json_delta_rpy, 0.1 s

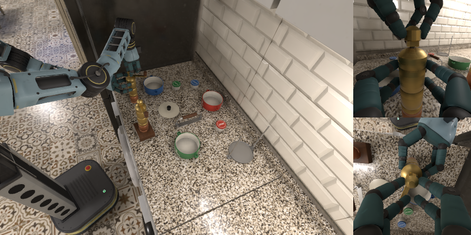R 576 -60 208, 0 0 -100, 22 98 0, 20, tips 19 -18 131, 19 18 131, -19 11 129, -19 -11 129. L 554 -52 133, 72 -69 1, -69 -72 0, 40, tips 18 28 130, 19 -28 130, -19 -28 131, -19 28 131. Base. Camera 192 -730 813, 45 41 -79, 72 -69 5

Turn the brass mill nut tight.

{"right": {"grip": 0.20, "thumb": {"thumb_x": 0.0, "thumb_y": -2.2, "thumb_z": 0.1}, "index": {"index_x": 0.0, "index_y": 2.6, "index_z": 0.0}, "middle": {"middle_x": 0.0, "middle_y": 2.2, "middle_z": -0.1}, "ring": {"ring_x": 0.0, "ring_y": -2.2, "ring_z": -0.1}}, "left": {"grip": 0.23}}
